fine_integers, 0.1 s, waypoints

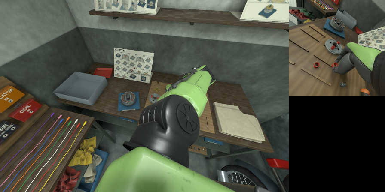R 100 -653 57, 0 3 -100, 98 21 0, 6, tips 15 31 124, 16 59 125, 6 44 67, -10 41 59. Base. Head -66 52. Camera 80 -69 741, 25 -56 -79, -91 -41 0
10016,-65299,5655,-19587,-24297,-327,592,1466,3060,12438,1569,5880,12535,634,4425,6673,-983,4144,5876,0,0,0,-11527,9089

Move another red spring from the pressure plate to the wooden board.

7697,-64836,4467,-19742,-24296,-145,0,1766,3661,12338,1608,5303,12363,626,4416,6649,-981,4095,5944,0,-3,1,-11461,9089
